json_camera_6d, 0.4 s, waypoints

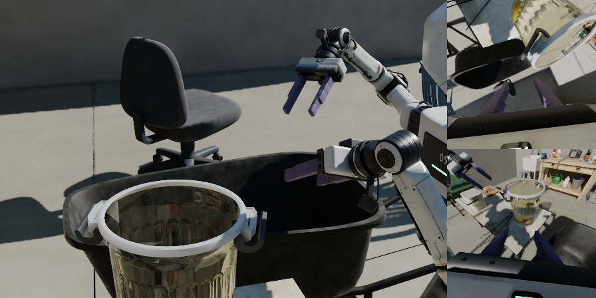R 202 -105 1656, -46 79 -40, -76 -11 65, 70. L 168 57 1276, -49 21 85, -87 -14 -47, 70. Camera 998, -1 -92 -38
{"right": {"position": [0.202, -0.105, 1.656], "rotation": [-0.469, -0.599, -0.649, -0.756, -0.108, 0.646], "gripper": 0.070}, "left": {"position": [0.168, 0.057, 1.276], "rotation": [-0.022, 0.968, -0.249, -0.872, -0.141, -0.470], "gripper": 0.070}}

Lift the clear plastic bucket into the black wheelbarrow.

{"right": {"position": [0.086, -0.051, 1.581], "rotation": [-0.668, -0.560, -0.489, -0.572, -0.034, 0.820], "gripper": 0.070}, "left": {"position": [0.127, 0.109, 1.205], "rotation": [-0.414, 0.779, -0.471, -0.756, -0.583, -0.297], "gripper": 0.070}}
